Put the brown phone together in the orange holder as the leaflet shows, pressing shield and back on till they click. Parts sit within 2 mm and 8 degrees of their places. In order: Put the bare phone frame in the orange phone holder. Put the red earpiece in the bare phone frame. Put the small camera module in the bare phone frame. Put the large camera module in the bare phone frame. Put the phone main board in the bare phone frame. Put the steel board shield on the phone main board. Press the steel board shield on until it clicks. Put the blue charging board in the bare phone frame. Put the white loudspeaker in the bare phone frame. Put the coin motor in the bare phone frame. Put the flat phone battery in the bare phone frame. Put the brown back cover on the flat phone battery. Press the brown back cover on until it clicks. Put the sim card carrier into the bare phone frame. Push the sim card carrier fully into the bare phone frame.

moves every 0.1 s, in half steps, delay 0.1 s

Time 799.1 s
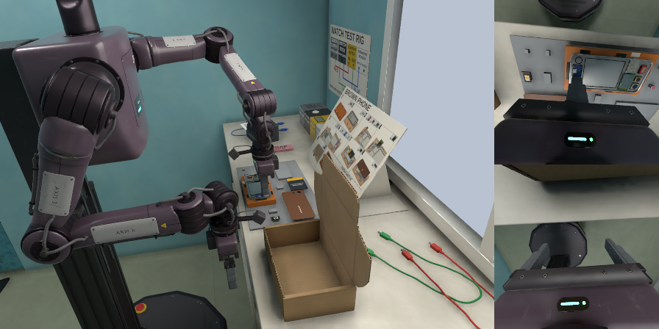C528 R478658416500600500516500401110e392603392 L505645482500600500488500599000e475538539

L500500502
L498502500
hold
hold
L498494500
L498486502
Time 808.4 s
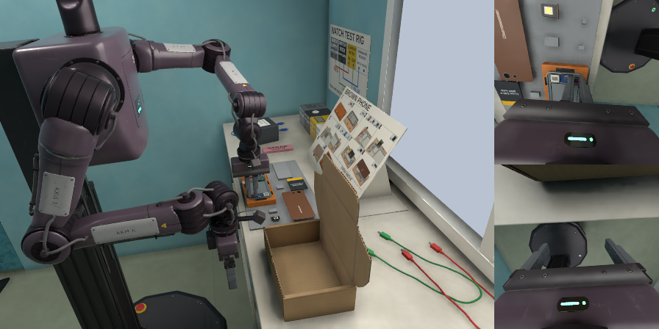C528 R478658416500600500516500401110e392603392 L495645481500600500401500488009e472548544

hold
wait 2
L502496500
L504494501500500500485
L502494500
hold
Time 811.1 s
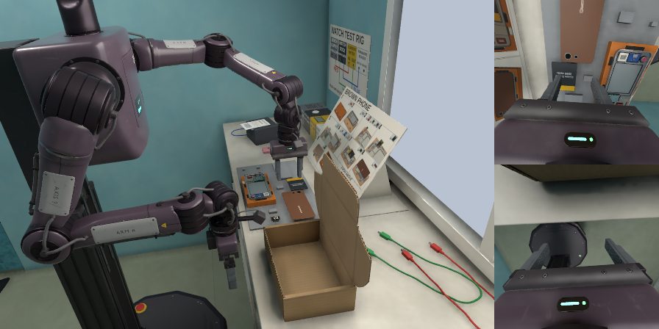C528 R478658416500600500516500401110e392603392 L528641498499600500401499488064e474543541

L524526514
L506526503
L498516500
L496508499
L498502500
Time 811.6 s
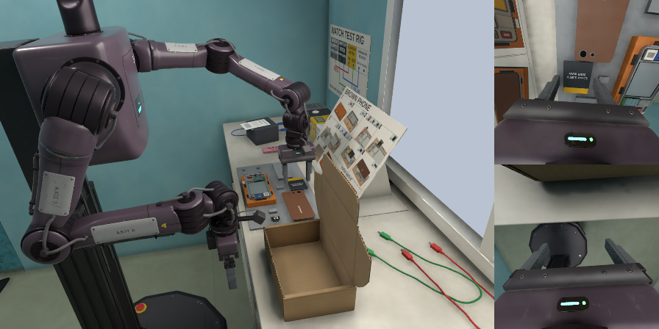C528 R478658416500600500516500401110e392603392 L532647501500600500401500488065e476546536

hold
hold
L498500500
L498502500
L496504499
L496506499
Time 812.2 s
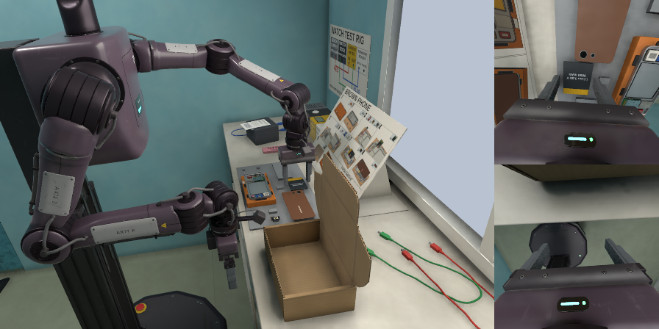C528 R478658416500600500516500401110e392603392 L533648501500600500401500488065e476547536

L498504500
L498502500
hold
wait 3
L498498502500500500488
hold
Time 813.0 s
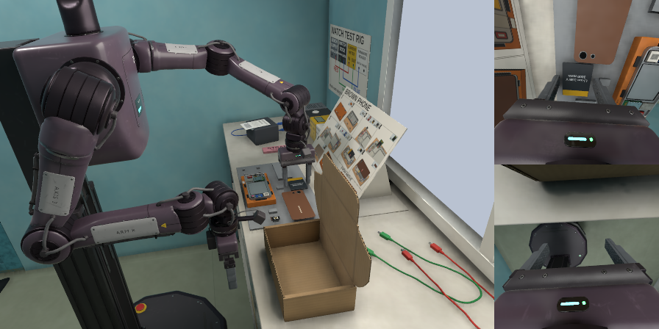C528 R478658416500600500516500401110e392603392 L532649501500600500401500488065e476548536

hold
hold
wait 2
L498492500
L496482499
L490464498
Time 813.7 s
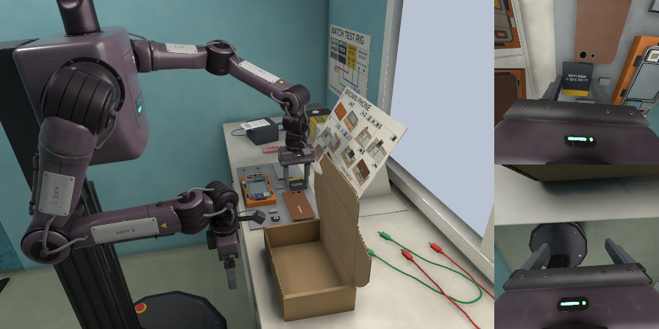C528 R478658416500600500516500401110e392603392 L532649501500600500401500488055e476547536

L479452494
L447464489
L416484481e475488549
L402496481e476494545
L402498481
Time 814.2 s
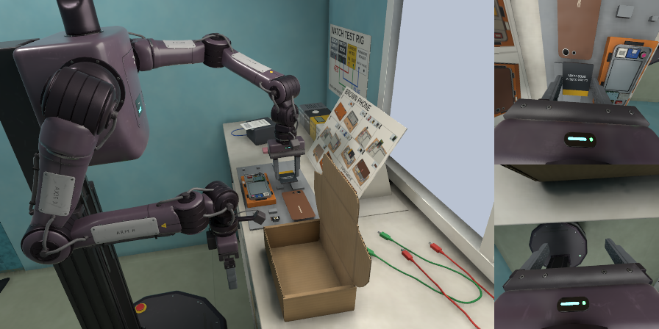C528 R478658416500600500516500401110e392603392 L521641498500600500401500488055e472543545

L412500481
L426506483
L451516490
L476522496
L492516499
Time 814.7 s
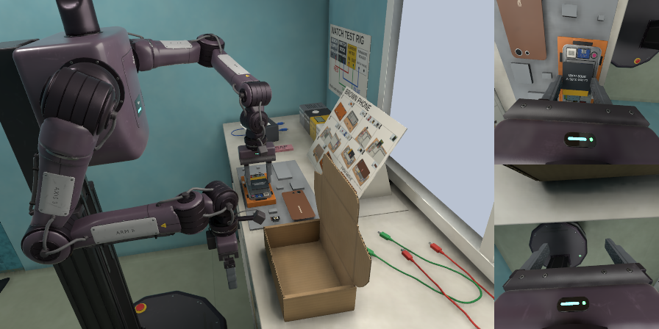C528 R478658416500600500516500401110e392603393 L500642494500600500401500488055e467545553

L498508498
hold
hold
hold
L498498500
L498498502
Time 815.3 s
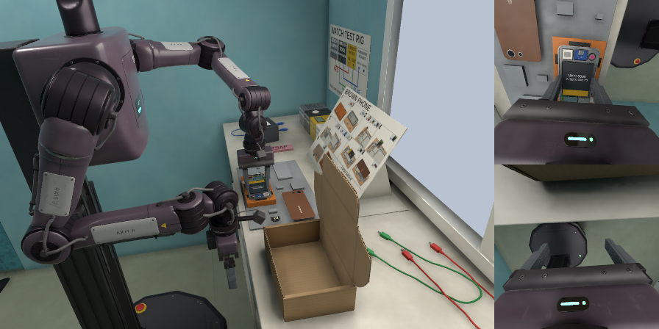C528 R478658416500600500516500401110e392603392 L499645494500600500401500488055e467546552

hold
L498498500
hold
hold
L498498500500500500506
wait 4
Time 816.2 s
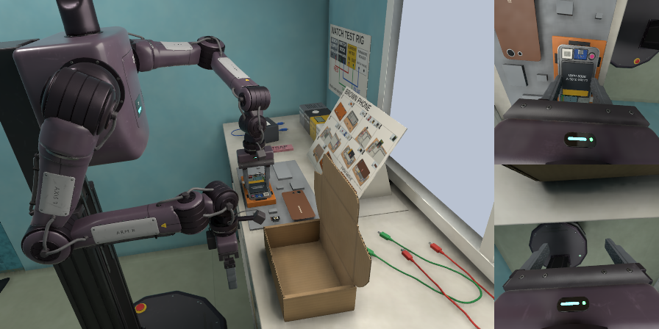C528 R478658416500600500516500401110e392603392 L499645494500600500401500488061e467546553

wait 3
L498496500
L500494498500500500473
L500494498
hold
hold
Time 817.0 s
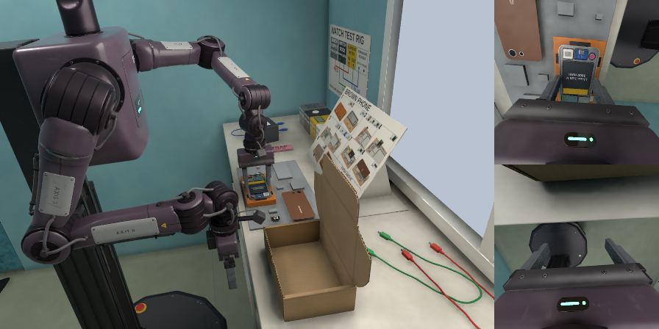C528 R478658416500600500516500401110e392603392 L500644494500600500401500488061e467546553

hold
hold
hold
L498502500
L498506500
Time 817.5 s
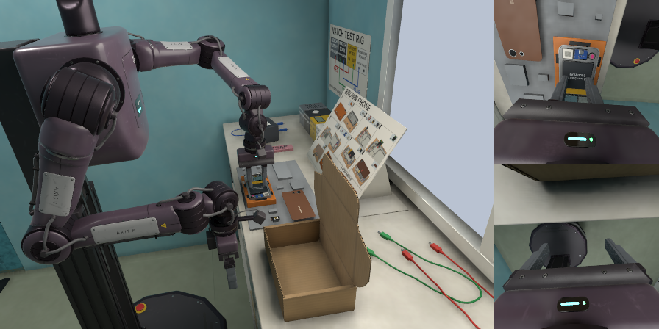C528 R478658416500600500516500401110e392603392 L499644494500600500401500488034e467546553

L498506500
L498504500
L498502500
hold
hold
L498494500
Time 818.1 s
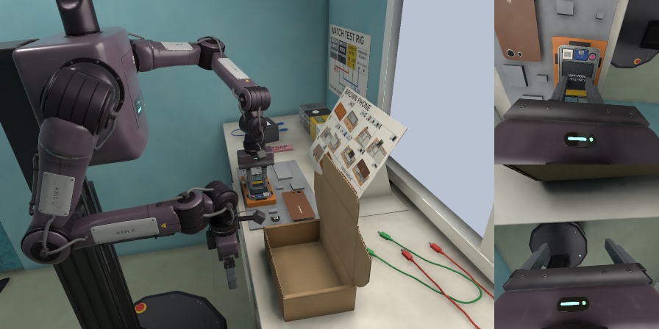C528 R478658416500600500516500401110e392603392 L499645494500600500401500488034e467547552

L500486498500500500507
L516476489
L535474476500500500522
L557484463
L575494452500500500529e540492430
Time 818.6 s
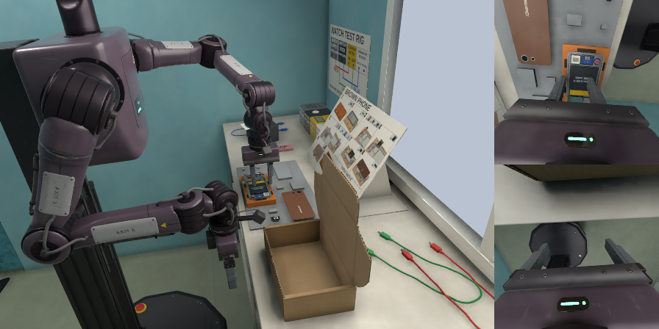C528 R478658416500600500516500401110e392603392 L505641490500600500401500488049e469545550

L582498447
L580500447500500498510
L567510455
L552522466
L527530482
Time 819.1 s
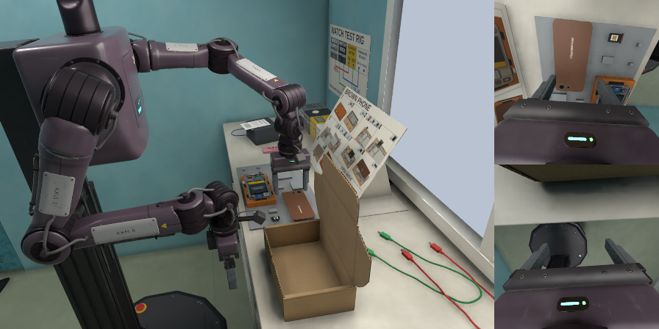C528 R479658416500600500516500401110e392603392 L526642477500600500401500488080e479545528

L507530495
L498518502
L497508504
hold
hold
